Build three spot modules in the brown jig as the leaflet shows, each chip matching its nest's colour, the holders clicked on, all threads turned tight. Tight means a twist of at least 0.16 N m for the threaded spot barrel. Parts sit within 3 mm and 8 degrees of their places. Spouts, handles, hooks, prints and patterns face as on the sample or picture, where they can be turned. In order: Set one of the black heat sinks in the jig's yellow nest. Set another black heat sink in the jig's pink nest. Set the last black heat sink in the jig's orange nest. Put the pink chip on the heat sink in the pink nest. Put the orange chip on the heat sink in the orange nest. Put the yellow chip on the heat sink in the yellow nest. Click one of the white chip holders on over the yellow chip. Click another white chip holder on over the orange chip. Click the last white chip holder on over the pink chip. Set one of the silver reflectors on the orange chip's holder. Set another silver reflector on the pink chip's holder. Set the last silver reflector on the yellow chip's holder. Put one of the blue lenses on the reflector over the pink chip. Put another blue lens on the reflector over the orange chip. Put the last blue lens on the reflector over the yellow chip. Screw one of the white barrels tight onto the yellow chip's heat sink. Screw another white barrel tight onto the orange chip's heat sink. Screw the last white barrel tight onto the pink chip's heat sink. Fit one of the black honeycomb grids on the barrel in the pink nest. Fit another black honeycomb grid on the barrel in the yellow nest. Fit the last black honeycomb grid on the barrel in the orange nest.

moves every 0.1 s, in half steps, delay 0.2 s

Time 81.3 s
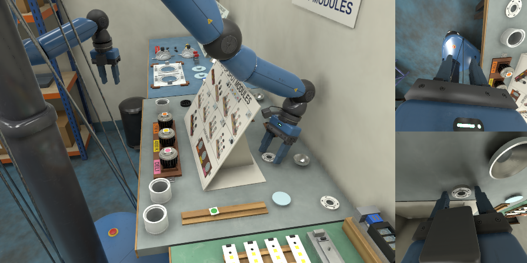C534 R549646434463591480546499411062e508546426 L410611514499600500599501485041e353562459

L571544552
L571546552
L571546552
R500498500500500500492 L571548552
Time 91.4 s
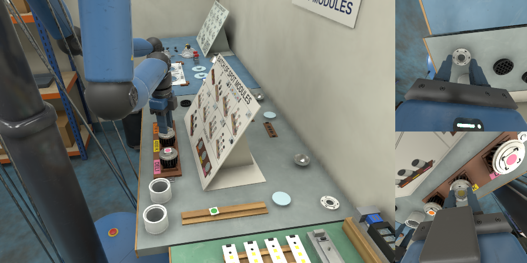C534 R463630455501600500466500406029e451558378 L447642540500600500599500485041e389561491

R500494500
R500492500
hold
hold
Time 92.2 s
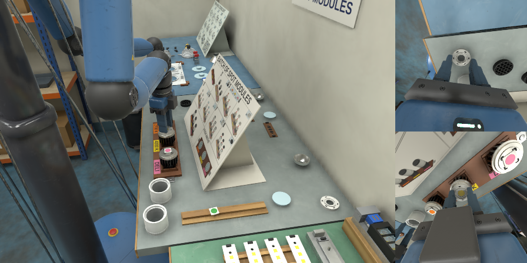C534 R463629455500600500466500406029e451558377 L448642540500600500599500485041e389561491

R500508500500500500510 L499516501
R500506500 L499518501
L500516500
L500510500
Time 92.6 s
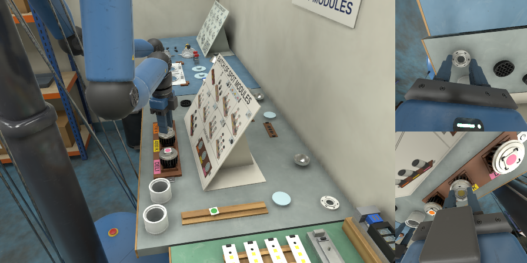C534 R463630455500600500466500406029e451558378 L448644541500600500599500485041e390561492

R500502500 L500504500
hold
L500500500500500500480
hold
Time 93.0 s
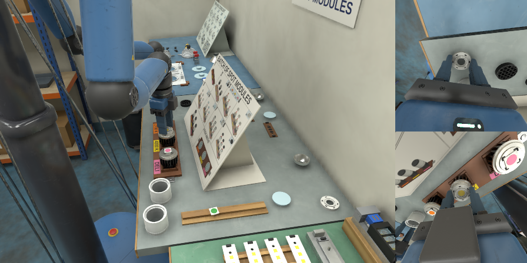C534 R463630456500600500466500406039e451558378 L448646541500600500599500485041e390561492

hold
hold
hold
hold
R500500500
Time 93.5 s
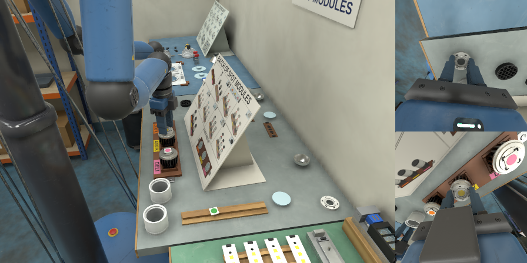C534 R463630455500600500466500406039e451558378 L448646541500600500599500485030e390560492

R500488500
R504472499
R522452494499498496500
R542436487496496493500 L500498500
R561430478496496490500 L500486500
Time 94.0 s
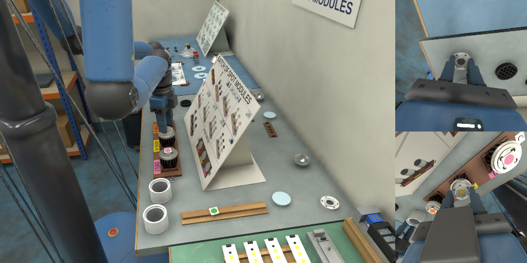C534 R464626455500600500467500406039e449558377 L448646541500600500599500485030e390560492

R571430474495494488500 L500468497
R577430471494492487500 L502444485499502499500
R579432471494492484500 L506428468499506499500
R581432470494494484500 L511440441499512499500
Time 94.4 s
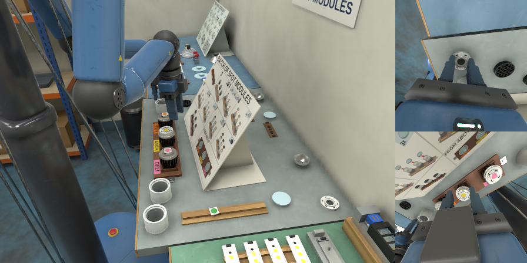C534 R478610451508600497471500404039e441558379 L448641540500600500599500485030e387561490

R581432470494494484500 L517462414499516499500
R581434467495492486500 L521480401500520500500
R582436466494492487500 L524488395500520500500
R584438462494492487500 L522484394499520501500
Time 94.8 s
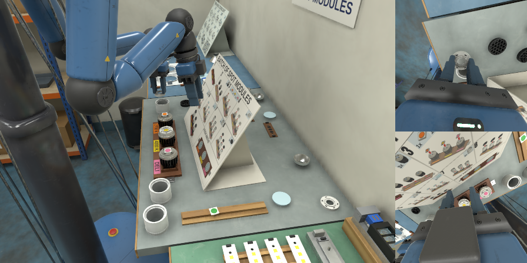C534 R496595444519598494476499403039e437559388 L451629525501600500597499475030e382563482

R584442459494490487500 L522474396499520501500
R583448455494488487500 L521470398499520501500
R583456449496488490500 L519472402499518501500
R585472442496486493500 L516482413499516501500
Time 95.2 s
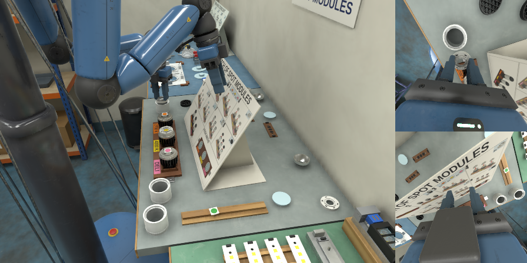C534 R514582435528596492482497402039e439562400 L456625502501600501592500460030e379564478

R584488435496484496500 L515496430499514501500
R579508432497482500500 L511510458
R571530433497482503500 L505518482499504499500
R564550437497482506500 L502514496
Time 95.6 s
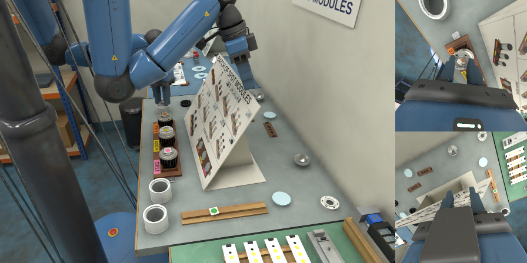C534 R532577422533594494493496400039e448564409 L459622485500600500587501450030e380564476

R555562442497482508500 L499506499
R551572446498484510500
R548578449500486508500
R549580450500488508500
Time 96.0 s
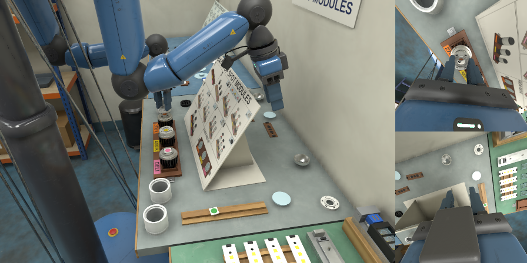C534 R545589408528596497507494400039e457565411 L459625484500600500586500449030e380564476

R550580454501490510500
R553580457502494509500
R556580458501496507500
R557578459501498507500
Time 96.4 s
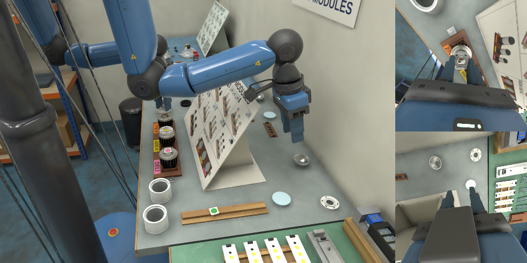C534 R556606398520598500516496401039e468564409 L459625484500600500586500449030e380564476

R560576462503500506500
R561576463501500504500
R558578466500500506500
R551572473
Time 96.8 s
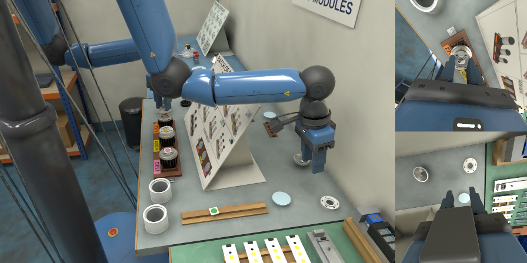C534 R569623389515599501517499402039e484560405 L459625484500600500586500449030e380564476

R541562479501502501500
R523546487
R509528495
R501512499
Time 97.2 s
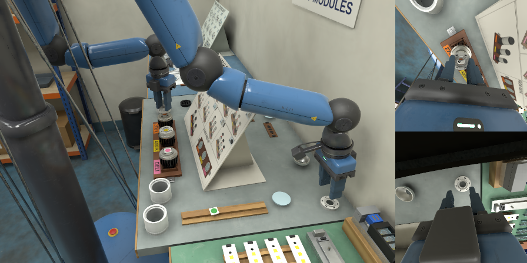C534 R579638383512599502517500401039e499553400 L459625484500600500586500449030e380564476

hold
hold
R500500500499500501500
hold
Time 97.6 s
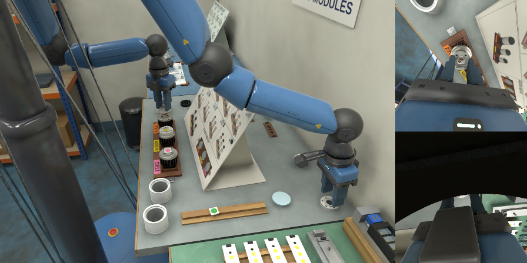C534 R579641383512599502517500401039e500552400 L459625484500600500586500449030e380564476

hold
hold
hold
L500510500
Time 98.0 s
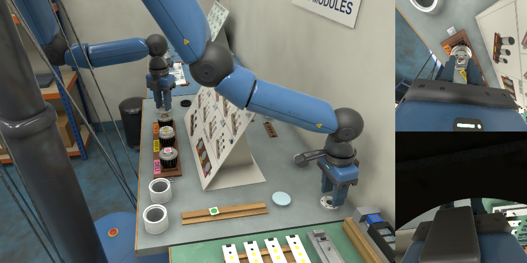C534 R579641383512599501517499401039e500552400 L459625484500600500586500449030e380564476

L500520500
L500522500
L500522500
L500520500
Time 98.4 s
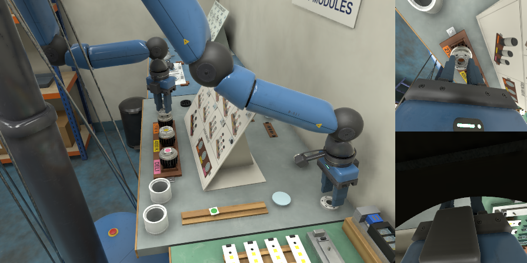C534 R579641383512599501517499401039e500552400 L459628484500600500586500449030e380564476

L500520500
L500526500
L500532500
L500532500
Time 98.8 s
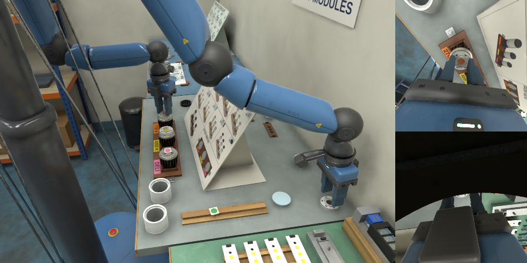C534 R579641382512599501517499401039e501552400 L459630484500600500586500449030e381564476

hold
L500518500
L500504500
L500496500
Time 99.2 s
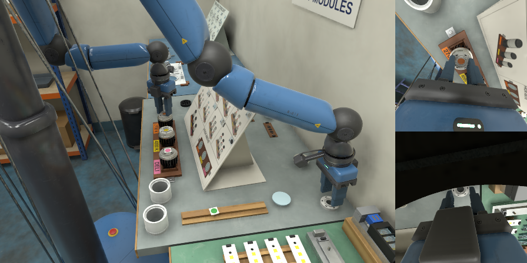C534 R579641382512599501517499401039e501552400 L459630484500600500586500449030e381564476

L500492500
L500490500500500500500
hold
hold
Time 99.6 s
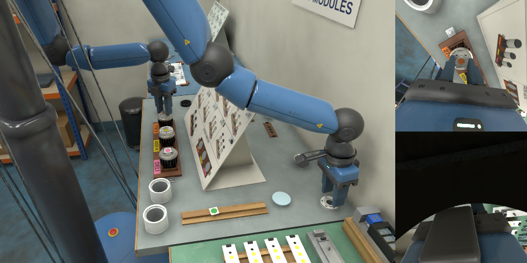C534 R579641383512599501517499401039e501552400 L460629484500600500586500449030e380564476

hold
hold
R500510503 L500506500
R497518503 L500510500500500500510
